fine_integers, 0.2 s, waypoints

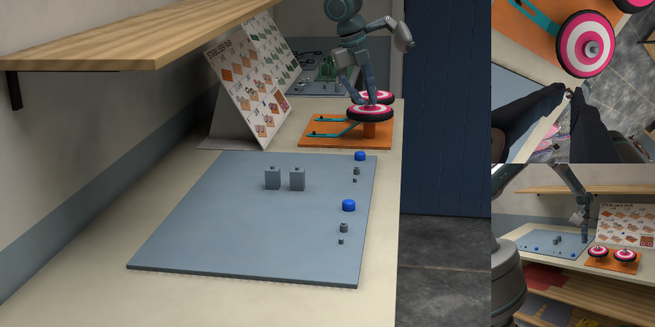R 330 -456 138, -27 4 -96, -96 6 27, 15. Base. Camera 818 1022 536, -10 -93 -34, -99 13 -5
33041,-45579,13754,20197,-21547,-3267,1503,0,0,0

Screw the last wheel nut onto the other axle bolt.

30977,-50666,13986,21082,-20413,-3055,43,11,21,0
